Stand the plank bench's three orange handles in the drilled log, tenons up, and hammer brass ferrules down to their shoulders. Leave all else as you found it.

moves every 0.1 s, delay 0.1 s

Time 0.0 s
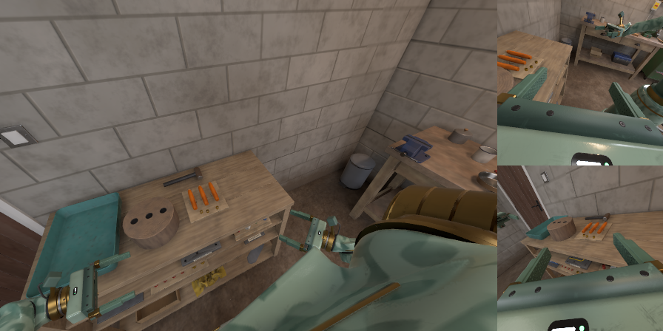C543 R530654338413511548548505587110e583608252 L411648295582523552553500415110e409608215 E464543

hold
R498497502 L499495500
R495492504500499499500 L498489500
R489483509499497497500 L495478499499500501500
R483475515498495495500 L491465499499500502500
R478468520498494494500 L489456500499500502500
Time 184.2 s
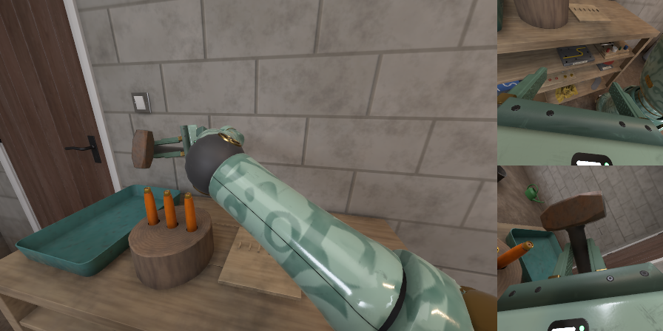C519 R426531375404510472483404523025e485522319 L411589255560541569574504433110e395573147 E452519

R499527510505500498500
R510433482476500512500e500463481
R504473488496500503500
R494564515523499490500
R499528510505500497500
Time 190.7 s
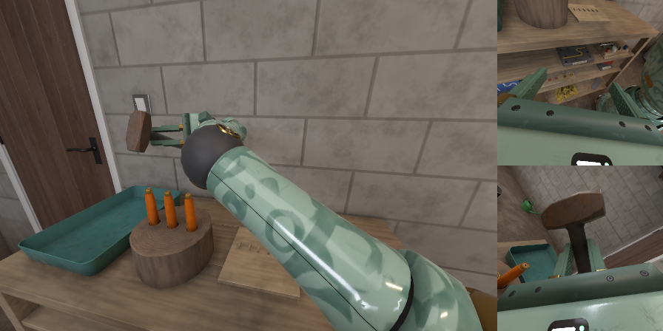C519 R429520371404500471489408537025e484518315 L411589255560542569574504433110e394573147 E452519

R501498500498500501500
R499503501499500500500
R494553518516501495500
R488610539535501489500
R496551520513501499500
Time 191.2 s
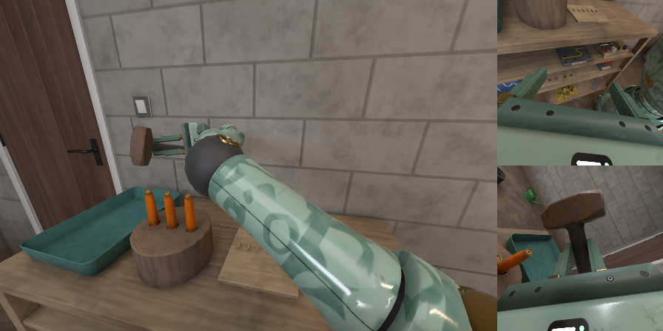C519 R425543379405515474481403512025e484530323 L410589255559542569575504433110e394574147 E452519

R510433477478501514500e495466479
R506454478491500505500
R494561515521499489500
R495549521510500494500
R508438484477500512500
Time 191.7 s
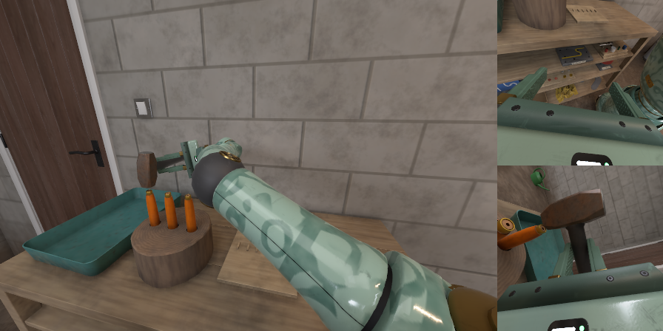C519 R425546379404512474484402515026e485531321 L411590254559542568575503433110e395573145 E452519

R507453479490500506500
R497554510521499491500
R501543515511500495500
R507442486477500511500e497469482
R503457483488500506500e498478488
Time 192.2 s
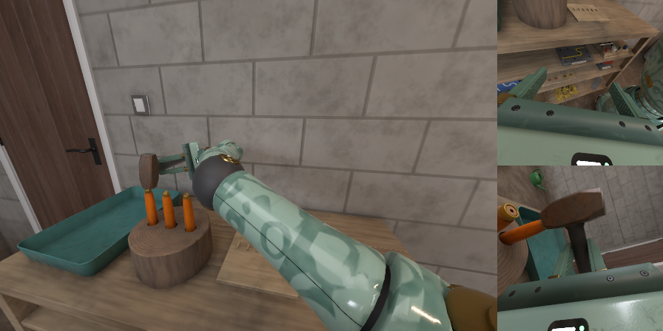C520 R428534375404503473489404527026e485524316 L411589254560542568574503433110e396573144 E452519

R495557512522499490500e508532521
R500542515511500495500e503524515
R508439484477500511500e496468480
R503457482489500505500
R494558513522499490500
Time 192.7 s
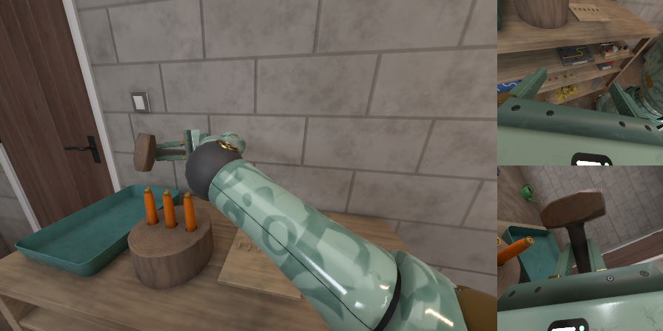C519 R427530375404503473490404526025e485523318 L411589255560541569574504433110e396573147 E452519

R499544517511500495500
R509439484476500511500
R505455481489500505500
R495554512522500490500
R499545516511500495500
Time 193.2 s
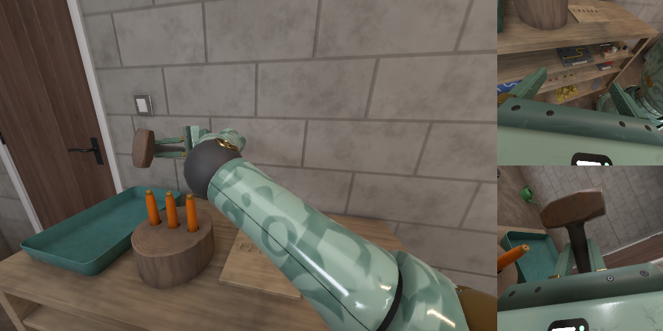C519 R425542379404513474484402512025e483531324 L410589256559542569574504433110e394574149 E452519

R507441485477500511500e496468480
R504456482489500506500e497478488
R495555512521499490500e508532521
R500544515511500494500e503524515
R508440485477500511500e496468480
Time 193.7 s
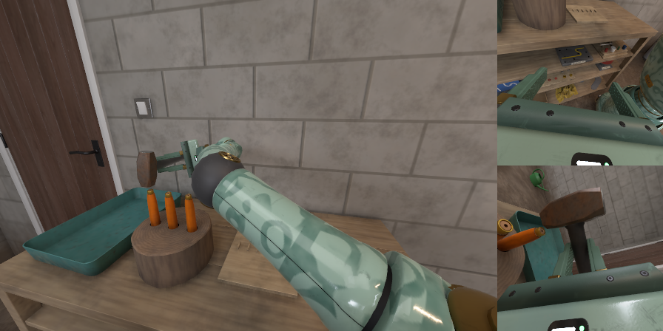C520 R426542378404509474486403519026e485531320 L411590254559542568575503433110e395573144 E452519

R504456482489500506500
R495556512521499490500
R499545516511500494500
R508441485477500511500
R504455482489500506500
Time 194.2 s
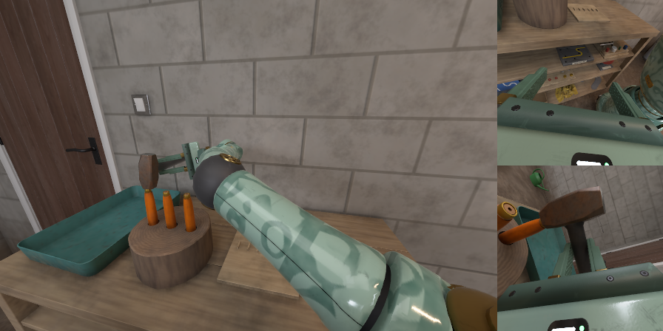C520 R428534375404503473489404527026e485525316 L411589254560542568574502433110e396573144 E452519

R495556512522499490500
R499545516511500495500
R508439484476500512500e496467480
R504456481489500504500
R495557512523499489500
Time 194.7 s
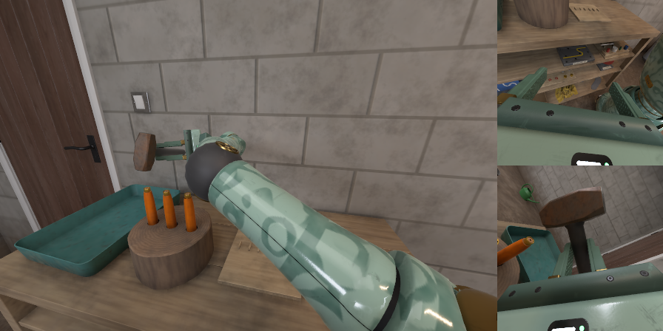C519 R428530375404503473490404526025e485524318 L411589255560541569574504433110e396573147 E452519

R500544515511500495500
R509434483475500512500
R511399461472500513500
R510442471487500507500
hold
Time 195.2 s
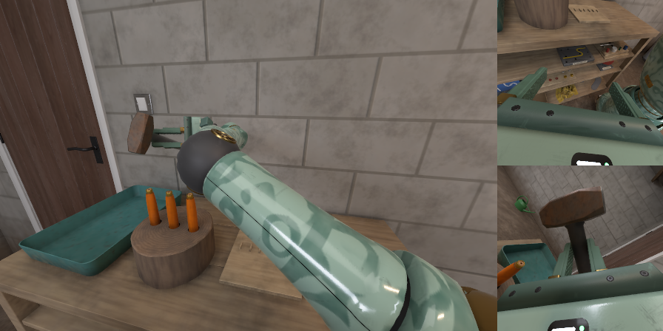C519 R429519371404494473495407537025e482519315 L411589255559542569574504433110e394573148 E452519

hold
R494507504501499499500
R499502499504500499500
R500508501507500497500
R496517507509500494500
